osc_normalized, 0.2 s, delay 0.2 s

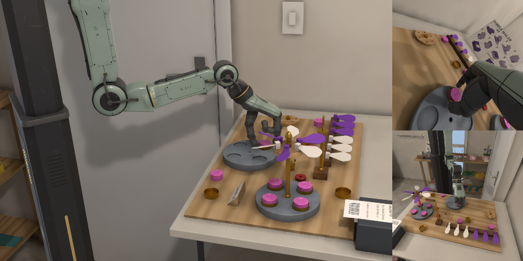R 520 -149 907, -5 -9 -99, 95 -32 -2, 29, tips 19 22 148, 19 89 150, 8 53 81, -13 49 73. Base. Camera -269 -1365 1622, 38 83 -42, 90 -44 -6

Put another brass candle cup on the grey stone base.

[0.030, -0.006, 0.093, 0.000, 0.000, 0.000, 0.38, 0.006, -0.034, 0.000, 0.005, 0.026, -0.006, 0.000, -0.004, 0.006, 0.000, 0.000, 0.000, 0.000, 0.000, 0.000]
